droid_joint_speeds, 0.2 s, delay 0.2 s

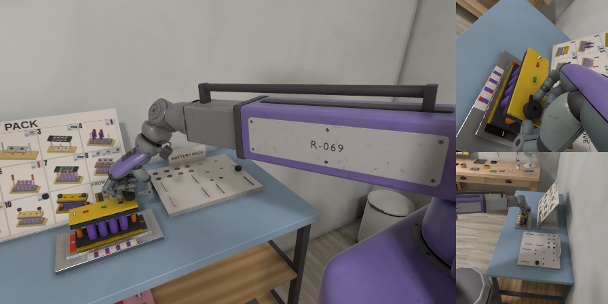R joints -23 84 112 32 -64 -64, 605 336 921, 1 -2 -100, 22 98 -2, 16, tips 17 23 105, 17 72 105, 6 36 87, -9 31 78, -18 32 70. Torso joints 691. Base. Camera -9 408 1317, 79 -45 -42, -50 -87 0

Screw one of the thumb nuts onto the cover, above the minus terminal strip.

[-0.08, 0.03, 0.213, -0.16, -1.15, -1.54, 0.83, 0.000, 0.000, 0.000, 0.000, 0.000, 0.000, 0.000, 0.000, 0.000, 0.000, 0.000, 0.000, 0.000, 0.000, 0.000, 0.000, 0.000, 0.000, 0.00]
